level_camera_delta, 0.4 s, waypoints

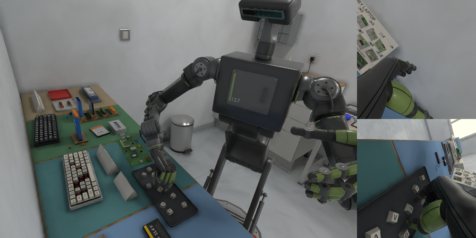R -19 607 607, -21 91 -36, 84 -2 -54, 17, tips 15 24 124, 15 69 125, 6 44 74, -10 40 66, -21 39 60. L 229 200 294, -96 17 22, 20 -14 97, 96, tips 15 12 123, 21 -106 124, 4 -106 125, -13 -107 122, -28 -104 102. Base. Camera 633, 4 46 89, 100 -8 0

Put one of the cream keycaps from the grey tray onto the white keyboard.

R500509500500500500499t500500500i500500500m500500499r500500500l500500500 L499500500500500500500 B500500500
